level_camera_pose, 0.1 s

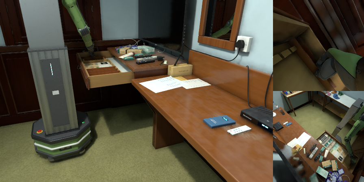R -488 504 2135, 23 90 36, -43 -24 87, 0, tips 15 39 124, 23 54 125, 7 53 125, -10 42 57. Base. Camera 1226, 0 39 92, 100 0 0
R378626784523590536457476587000t500500500i500500500m500500500r500500500 B500500500

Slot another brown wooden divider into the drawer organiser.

R379624782523590536457476587000t502515494i499493497m499492496r500501499
